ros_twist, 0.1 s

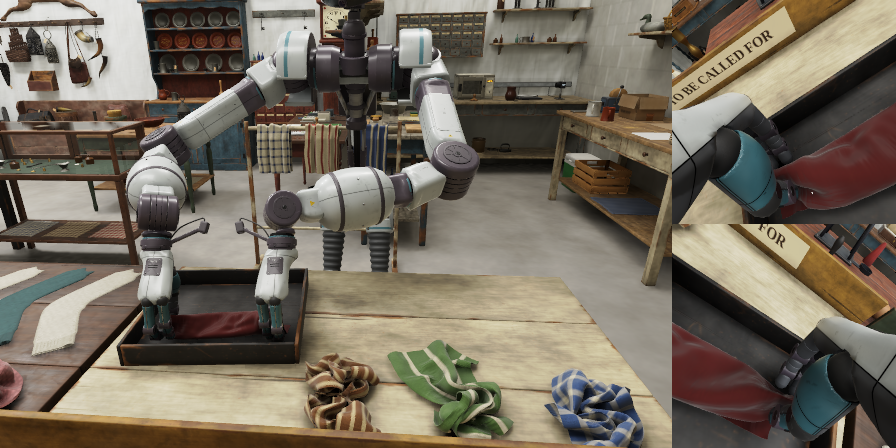R 773 -359 838, -11 -1 -99, 99 11 -11, 25, tips 21 34 154, 30 80 156, 6 79 155. L 753 -126 839, -10 -1 -100, -99 -11 10, 25, tips 21 -35 153, 29 -80 156, 6 -80 154. Base. Camera 1575 115 1402, -93 -11 -36, -11 99 -2

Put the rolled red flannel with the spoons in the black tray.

right_twist: {linear: {x: 0.007, y: 0.002, z: -0.003}, angular: {x: 0.00, y: -0.06, z: 0.01}}
right_gripper: {position: 0.042}
right_thumb: {thumb_x: 0.000, thumb_y: 0.000, thumb_z: 0.000}
right_index: {index_x: 0.000, index_y: 0.000, index_z: 0.000}
right_middle: {middle_x: 0.001, middle_y: 0.022, middle_z: 0.004}
left_twist: {linear: {x: 0.000, y: 0.000, z: 0.000}, angular: {x: 0.00, y: -0.07, z: 0.00}}
left_gripper: {position: 0.042}
left_thumb: {thumb_x: 0.001, thumb_y: -0.012, thumb_z: -0.001}
left_index: {index_x: 0.000, index_y: 0.014, index_z: 0.001}
left_middle: {middle_x: 0.000, middle_y: 0.000, middle_z: 0.000}
cmd_vel: {linear: {x: 0.000, y: 0.000}, angular: {z: 0.00}}
